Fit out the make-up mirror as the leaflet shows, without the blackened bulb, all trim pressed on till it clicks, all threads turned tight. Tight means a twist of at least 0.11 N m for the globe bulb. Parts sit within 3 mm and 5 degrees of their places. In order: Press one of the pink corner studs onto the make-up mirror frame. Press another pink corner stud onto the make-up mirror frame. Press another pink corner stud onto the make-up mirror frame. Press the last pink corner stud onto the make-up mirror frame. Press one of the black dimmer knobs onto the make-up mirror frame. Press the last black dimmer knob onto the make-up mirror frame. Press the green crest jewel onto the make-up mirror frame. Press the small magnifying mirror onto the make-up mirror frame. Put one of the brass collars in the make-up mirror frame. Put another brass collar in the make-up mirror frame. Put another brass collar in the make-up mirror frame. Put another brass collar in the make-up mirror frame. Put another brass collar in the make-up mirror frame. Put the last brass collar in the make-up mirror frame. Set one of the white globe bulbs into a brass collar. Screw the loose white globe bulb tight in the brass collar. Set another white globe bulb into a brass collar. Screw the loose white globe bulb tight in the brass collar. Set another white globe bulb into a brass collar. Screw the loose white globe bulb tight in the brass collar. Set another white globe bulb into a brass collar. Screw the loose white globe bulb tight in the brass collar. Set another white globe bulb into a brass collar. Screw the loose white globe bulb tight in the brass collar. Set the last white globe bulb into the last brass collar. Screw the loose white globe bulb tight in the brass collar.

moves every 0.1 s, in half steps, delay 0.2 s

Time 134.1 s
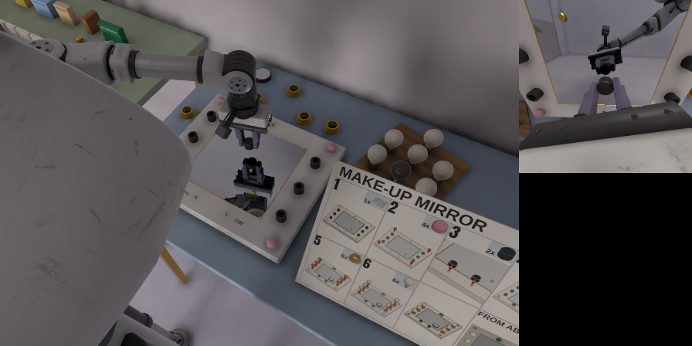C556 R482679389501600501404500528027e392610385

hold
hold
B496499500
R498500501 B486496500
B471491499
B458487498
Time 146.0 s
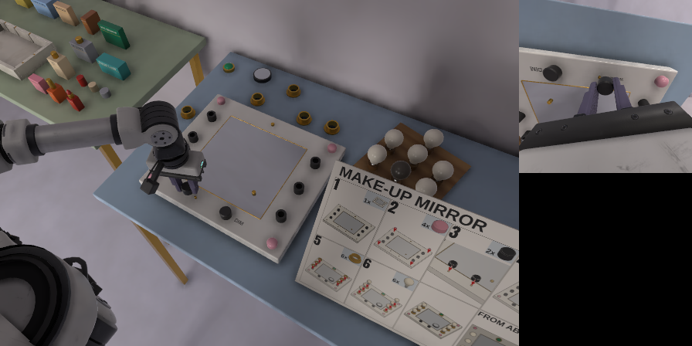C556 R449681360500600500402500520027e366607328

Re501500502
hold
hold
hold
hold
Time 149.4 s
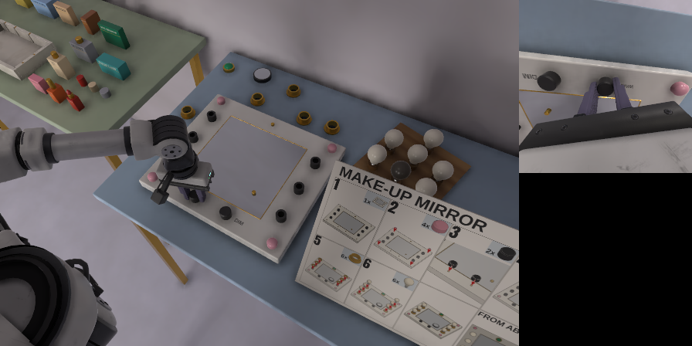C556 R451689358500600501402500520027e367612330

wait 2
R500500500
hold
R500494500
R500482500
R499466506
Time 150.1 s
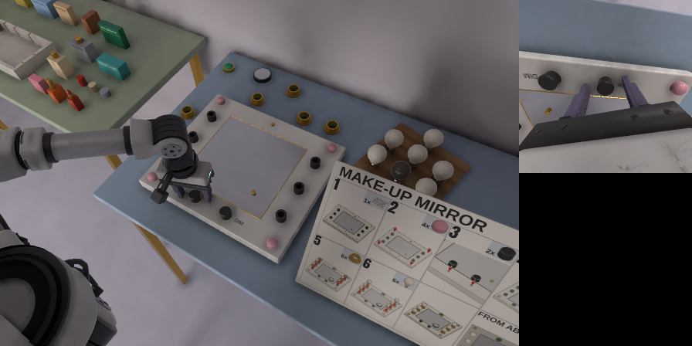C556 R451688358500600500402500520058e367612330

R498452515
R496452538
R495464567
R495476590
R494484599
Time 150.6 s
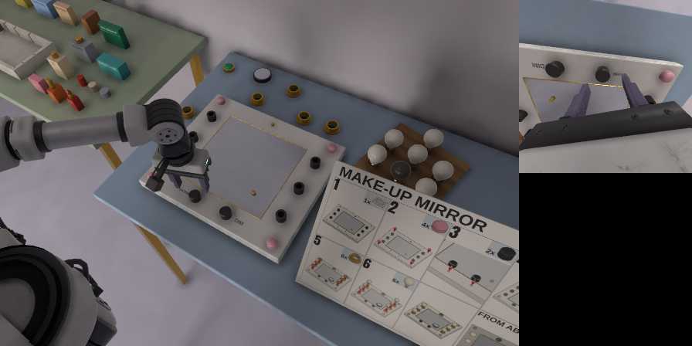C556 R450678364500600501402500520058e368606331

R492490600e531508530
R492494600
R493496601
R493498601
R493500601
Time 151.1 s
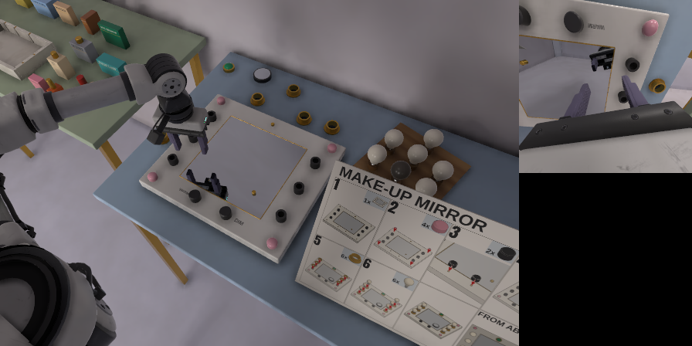C556 R448675387500600500402500520058e374607337

R493504601
R494506599
R494508591
R495508579
R495506563
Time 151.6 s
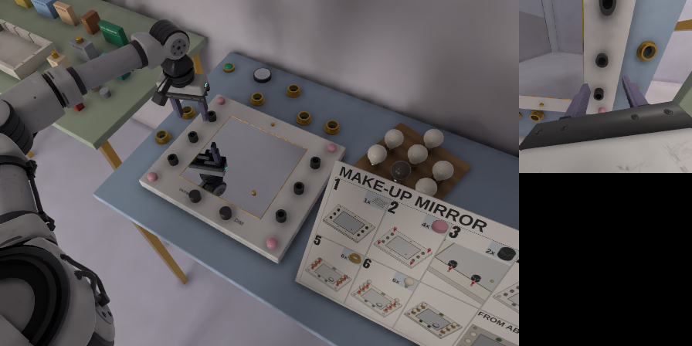C556 R446676416500600500402500520058e390609349

R496504543
R497504525502500499500
R500504514
hold
hold
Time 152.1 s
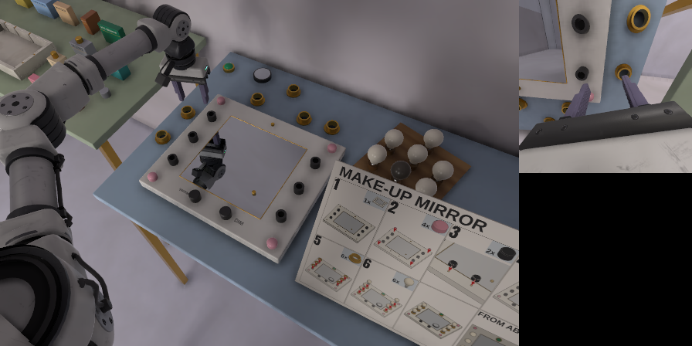C556 R445677429501600500402501520058e398610352

hold
B504501500
B513503500
B526506500
B539508501
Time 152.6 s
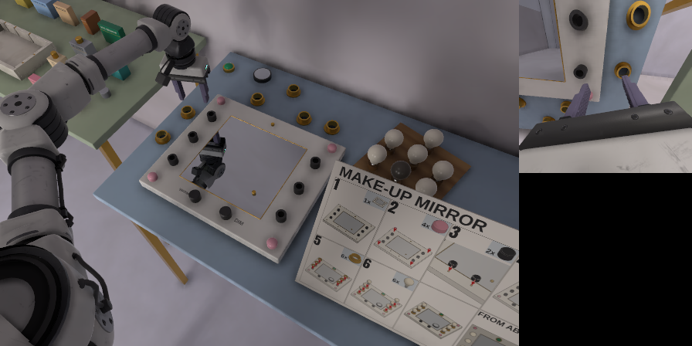C556 R445677430501600500402501521058e398610354

B550511501
B557513501
B561513501
B561513501
B558513501
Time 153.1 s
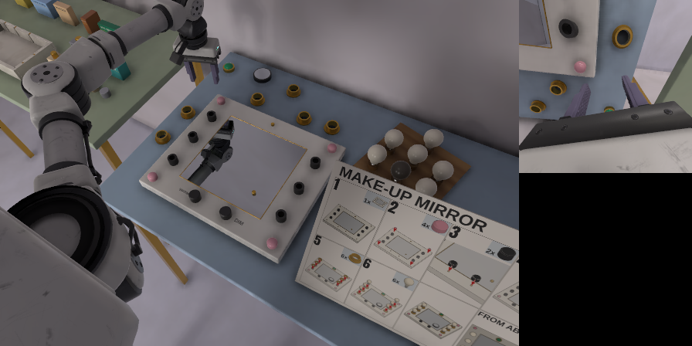C556 R453677453501600500402501520058e407610380

B551511500
B542509500
B530506500
B516504501
hold
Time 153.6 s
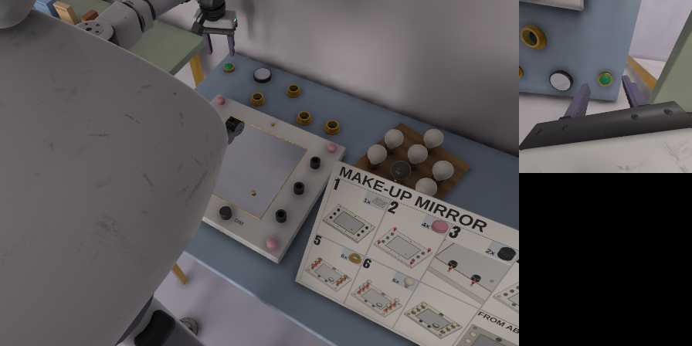C556 R462678480500600500402500520058e416610404

hold
hold
hold
hold
hold
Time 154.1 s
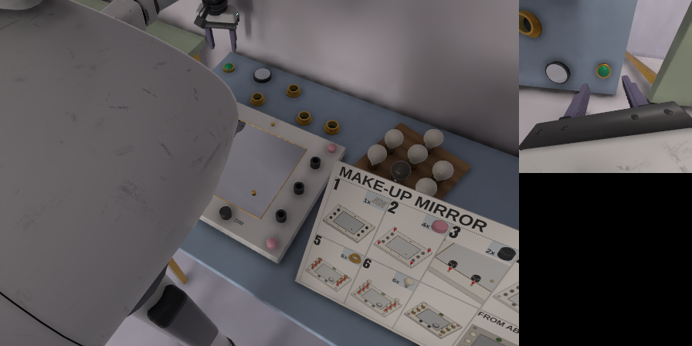C556 R462677481501600500402501520058e416610405

hold
R500502500
R500506500500498500500
R502510499500486500500
R503512501500474500500
R503516501500468500500
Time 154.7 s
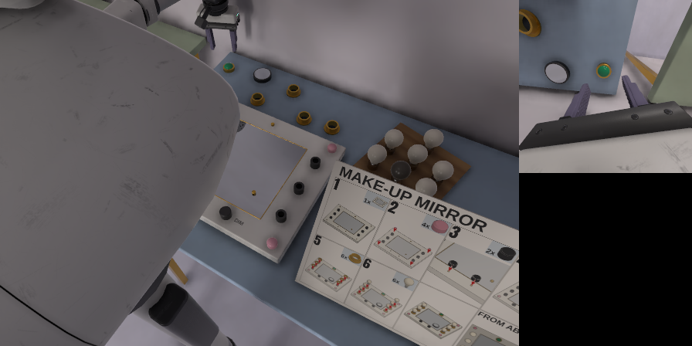C556 R462678482501600500402501518058e416611405

R503518501500466500500
R502518499500464500500
R503518501500466500500
R503518501500466500500
R503516501500466500500
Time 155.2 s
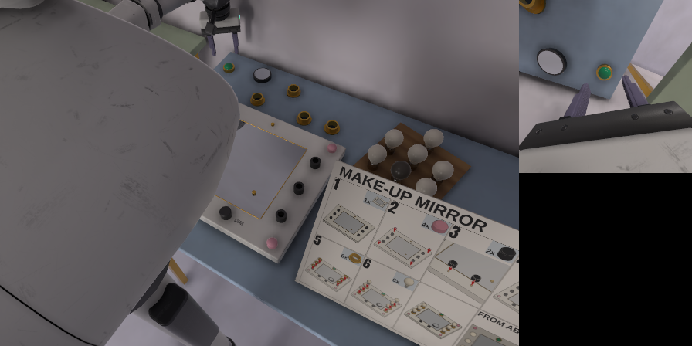C556 R463682482500600500401500488058e417613405

R500514500500470500500
R500510500500476500500
R500506500502484499500
R500504500502492499500
R500502500500496500500
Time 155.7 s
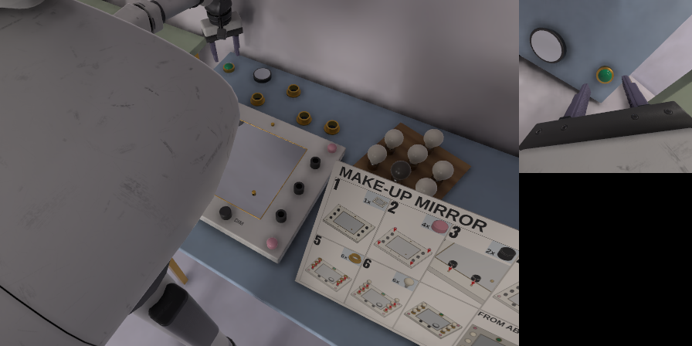C556 R463686482500600500407500463058e417614405

hold
hold
hold
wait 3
R500508500
R500518500
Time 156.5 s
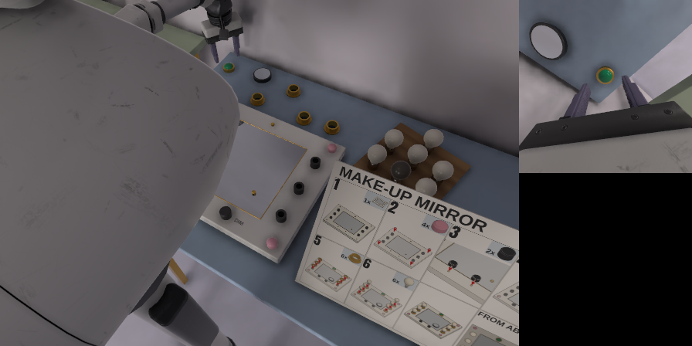C556 R463686482500600501408500460058e417614405

R500530500
R498536501
R498534501
R500528500
R502520499
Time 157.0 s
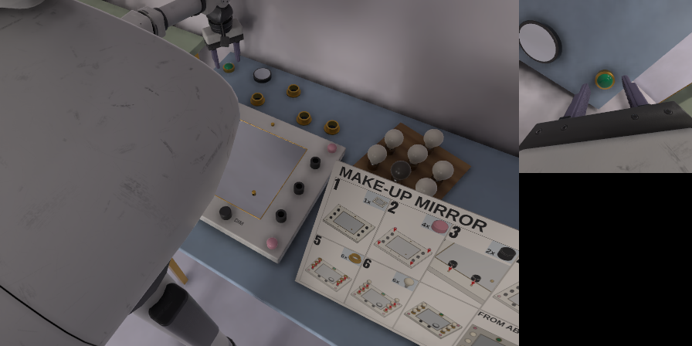C556 R463694482500600501408500460058e418618405

R502512499
R500506500
hold
R500500500
hold
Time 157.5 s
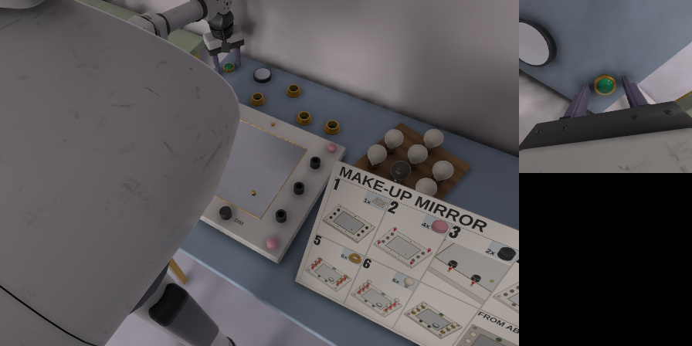C556 R463697482500600501408500460058e418620405

R500500500500500500460
R500500500500500500460
R500500500500500500460
R500500500500500500460
R500500500500500500462
hold
R500498500
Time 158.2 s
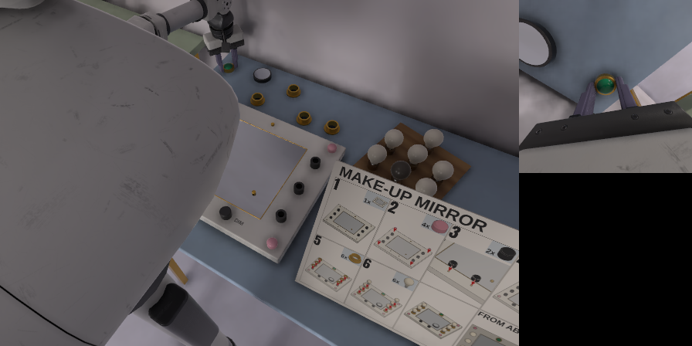C556 R463697482500600501408500460036e418620405

R500488500
R501474497500502500500
R506458487500510500500
R515450474500518500500
R528456450500524500500
R540468428500524500500
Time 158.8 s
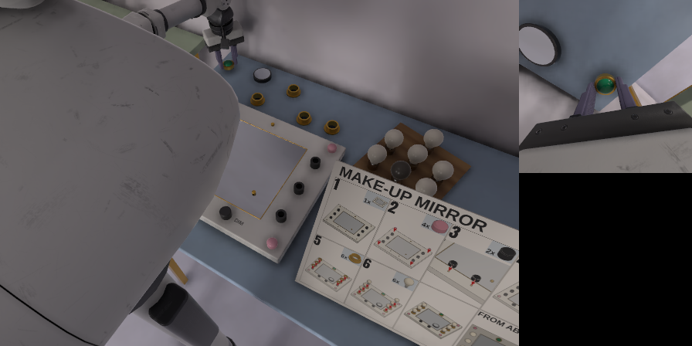C556 R464692481500600501407500463036e417617405

R546478415497524499500
R547482412497524499500
R548484411498524501500
R548486411500524500500
R550490410500524500500e490498495
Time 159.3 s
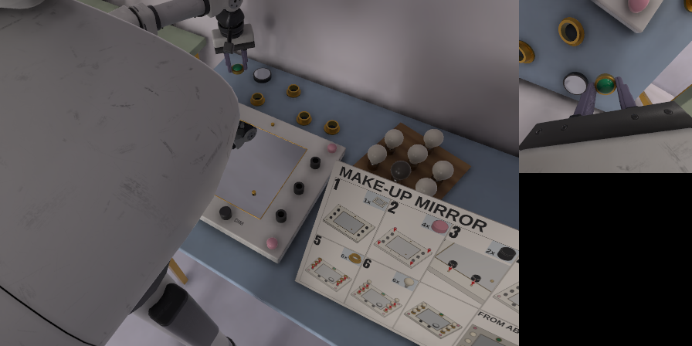C556 R475683460500600501401501486036e408610401

R548492411497524499500
R550496410497524499500
R548496411498524501500
R546498415500524500500
R542500424500524500500
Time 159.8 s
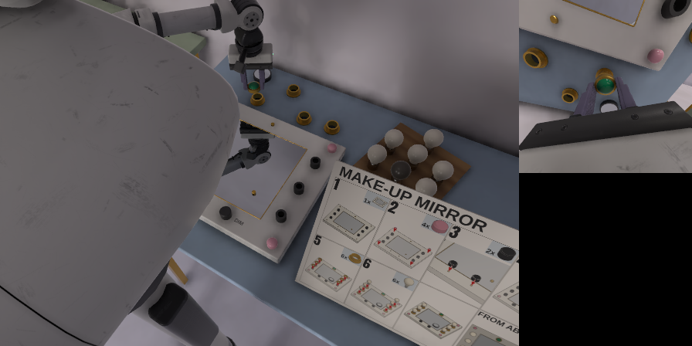C556 R488680437501600501400501508036e407609400

R535502438497522499500
R525502454497518499500
R515502472500512500500
R510502482500506500500
hold
